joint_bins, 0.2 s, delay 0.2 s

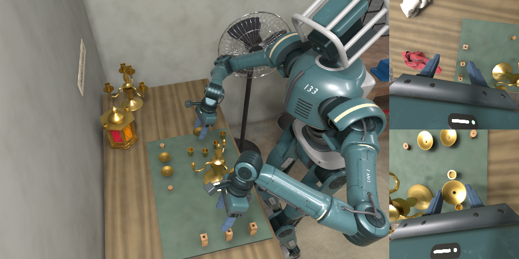R joints 55 38 -61 116 -128 96 59, 456 -135 143, 31 5 -95, 10 -99 -2, 52. L joints 84 64 -71 106 -104 93 32, 498 335 273, 31 7 -95, -11 -99 -11, 66. Torso joints 449. Base. Camera 652 745 1081, -14 -69 -72, -97 23 -3

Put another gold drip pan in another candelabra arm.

131 129 128 150 134 131 120 112 128 128 128 128 128 128 128 153 128 128 128 128
